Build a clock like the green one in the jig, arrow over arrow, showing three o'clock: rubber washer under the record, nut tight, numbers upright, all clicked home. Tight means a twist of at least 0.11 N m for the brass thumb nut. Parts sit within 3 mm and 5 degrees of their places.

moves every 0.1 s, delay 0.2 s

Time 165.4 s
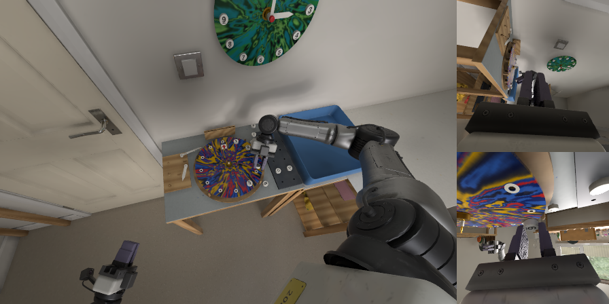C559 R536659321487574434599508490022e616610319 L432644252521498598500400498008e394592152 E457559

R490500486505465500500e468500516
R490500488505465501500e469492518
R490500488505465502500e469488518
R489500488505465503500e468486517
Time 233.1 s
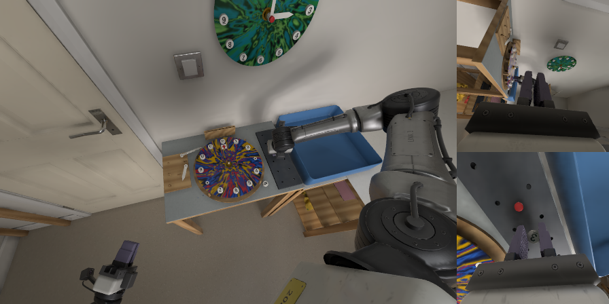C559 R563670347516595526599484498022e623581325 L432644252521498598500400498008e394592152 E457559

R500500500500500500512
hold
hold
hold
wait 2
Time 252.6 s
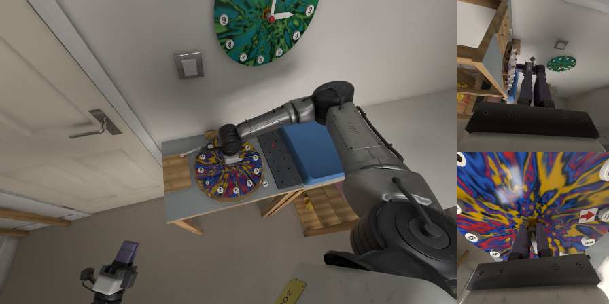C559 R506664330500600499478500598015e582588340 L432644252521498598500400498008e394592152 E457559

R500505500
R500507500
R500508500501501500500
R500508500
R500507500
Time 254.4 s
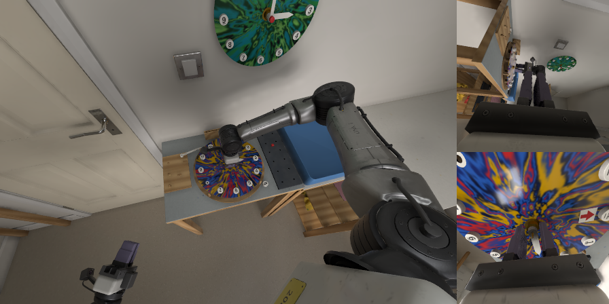C559 R506664330499600500479500598026e582588340 L432644252521498598500400498008e394592152 E457559

R499487500
R494477502500499500500
R481471505500498501500
R467473507500497501500e475489505
R456484510499495502500e463494504
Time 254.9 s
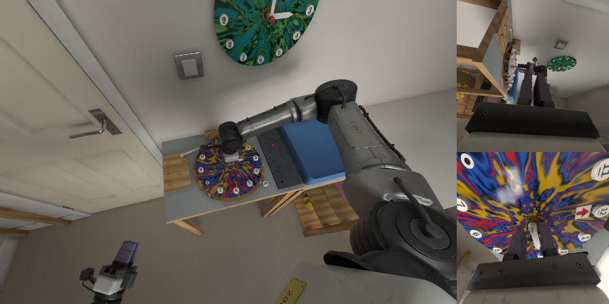C559 R505659330499600500479500598026e583586340 L432644252521498598500400498008e394592152 E457559

R450495512499494503500e458500502
R449500512500495503500
R449500511500495503500
R448500512500495503500
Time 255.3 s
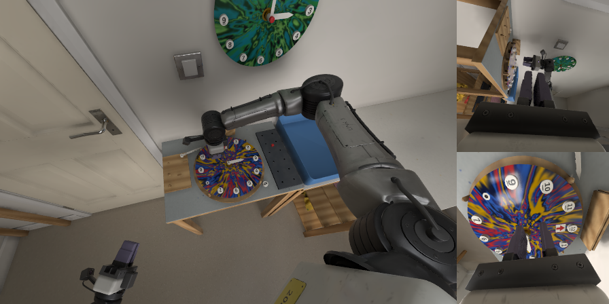C559 R488652334496600499472500596026e569584342 L432644252521498598500400498008e394592152 E457559

R449501512500495503500
R449502512499494503500
R452507511499494503500
R460520509500496502500
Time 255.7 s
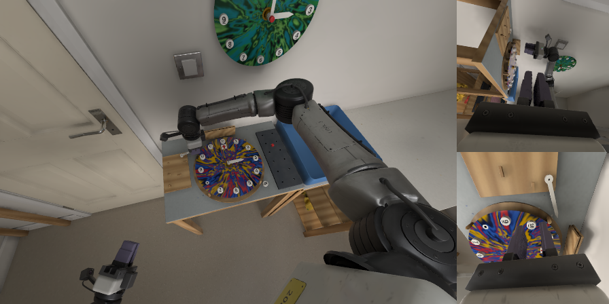C559 R467651339492600498465499594026e550586340 L432644252521498598500400498008e394592152 E457559

R472532507501498502500e467516484
R487535503500499501500
R497527501
R501515501
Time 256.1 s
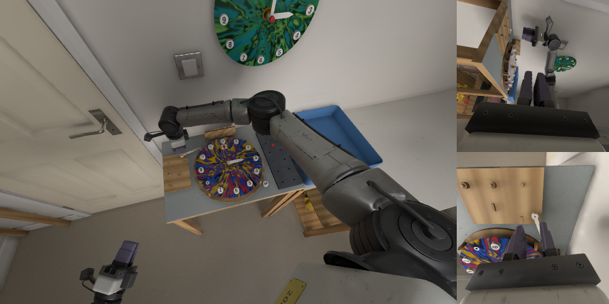C559 R449659343490599496459499591026e533591333 L432644252521498598500400498008e394592152 E457559

R501505501501500500500
hold
R500500500
R500502500
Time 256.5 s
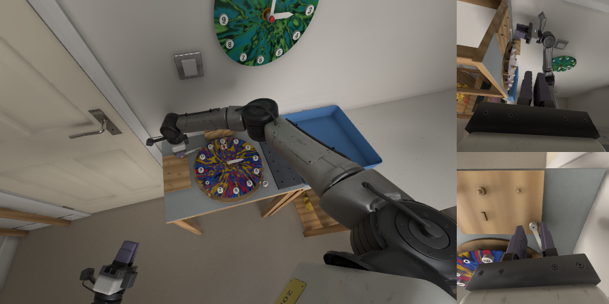C559 R449666343489599496459499591026e530595331 L432644252521498598500400498008e394592152 E457559

R500510500498499501500
R500517500496498501500
R500517499497498501500
R499512499
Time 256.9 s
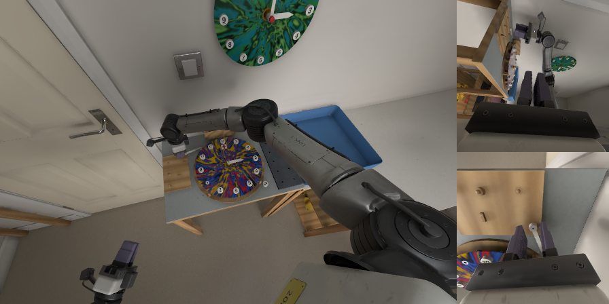C559 R449668343489599496458499591026e530596330 L432644252521498598500400498008e394592152 E457559

hold
hold
hold
R501500500500500500474
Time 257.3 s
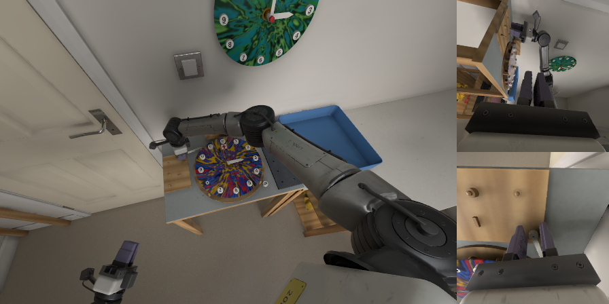C559 R448673343488599493457501590026e529600329 L432644252521498598500400498008e394592152 E457559

hold
hold
hold
hold
hold
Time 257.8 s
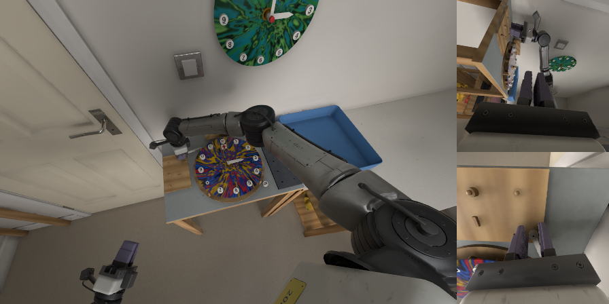C559 R448673343488599493457501590018e529600329 L432644252521498598500400498008e394592152 E457559

hold
hold
R501489500
R504477499500499500500
R515469497501491499500
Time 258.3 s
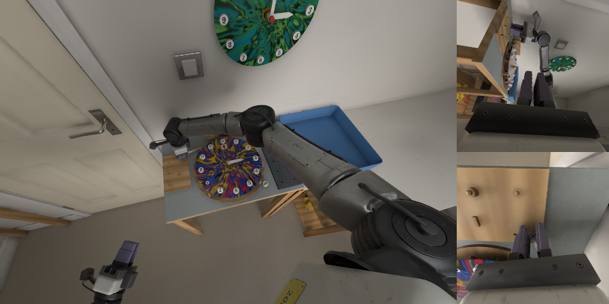C559 R449672343488599493457501590015e529600329 L432644252521498598500400498008e394592152 E457559

R528471494501482498500e529478518
R541480490501474498500
R550489487502468497500
R555494486503465497500
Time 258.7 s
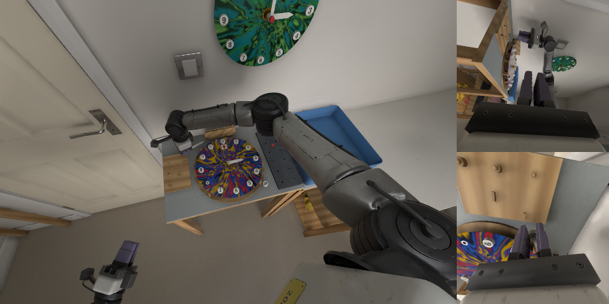C559 R457661341491599493442500581015e537593334 L432644252521498598500400498008e394592152 E457559

R555495486503465498500
R554495487503466498500
R554495487503466498500e544486506
R553495487503466499500
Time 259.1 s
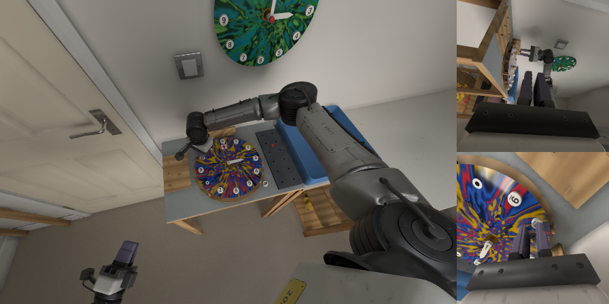C559 R479658336497600495410500544015e556588340 L432645252521498598500400498008e394592152 E457559

R551496487503467499500
R541501490502474499500
R527505493501482500500
R513505496500491500500
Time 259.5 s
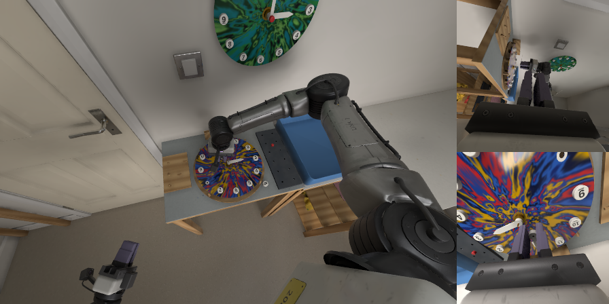C559 R501655330500600499400500498015e575583342 L432644252521498598500400498008e394592152 E457559

R504502499500497500500
hold
hold
hold
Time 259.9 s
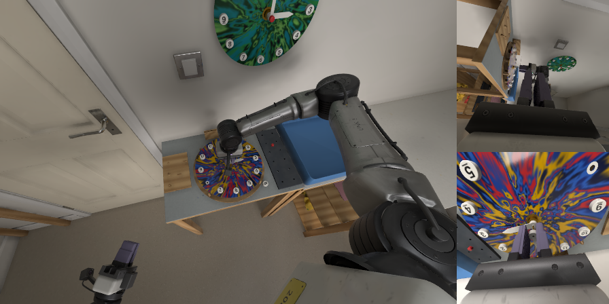C559 R506657329500600499401500486015e582583341 L432644252521498598500400498008e394592152 E457559

R500503499
R500507499
R500510499
R500510500500501500500
R500507500
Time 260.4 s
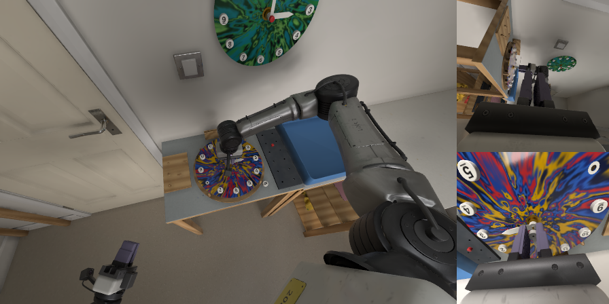C559 R506658329500600499401500486015e582583341 L432644252521498598500400498008e394592152 E457559

hold
hold
hold
R500503500
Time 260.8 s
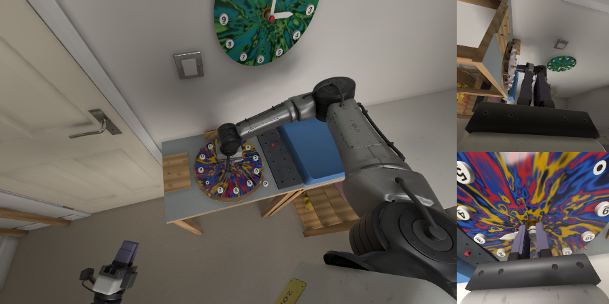C559 R506661329500600499401500487015e581585341 L432644252521498598500400498008e394592152 E457559

R500507500
R500509500
R500510500
R500511500
R500510500
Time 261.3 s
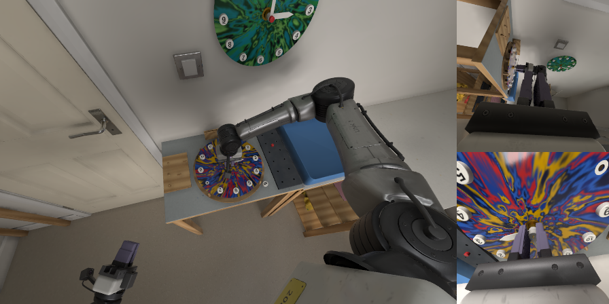C559 R506662329500600499401500487015e581585341 L432644252521498598500400498008e394592152 E457559

R500504500
R500498500
R500497500
hold
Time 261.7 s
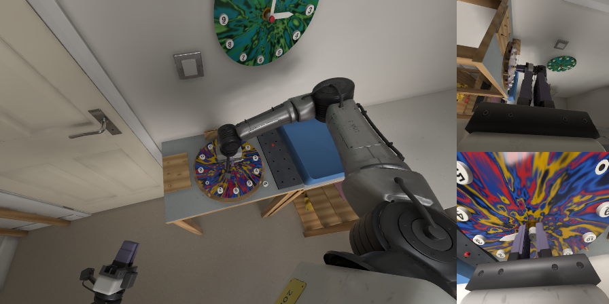C559 R506662329500600500401500487014e581585341 L432644252521498598500400498008e394592152 E457559

hold
R500498500
hold
hold
R500499500500500500510
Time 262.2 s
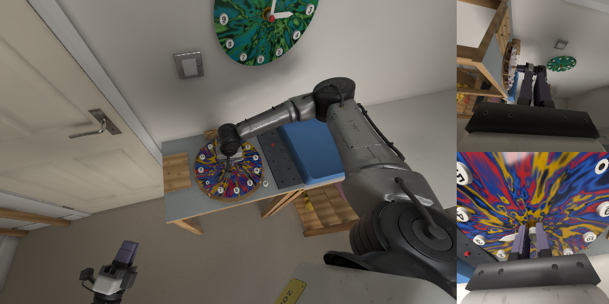C559 R506661329500600499401500487014e581585341 L432644252521498598500400498008e394592152 E457559

hold
hold
hold
R500498501
R502489501
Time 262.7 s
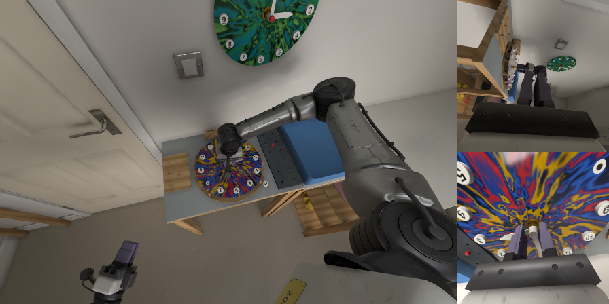C559 R506661329500600500401500487024e581585341 L432644252521498598500400498008e394592152 E457559

R506480503
R519479510500501500500
R533484518e536486494
R543491523500502500500e542488490
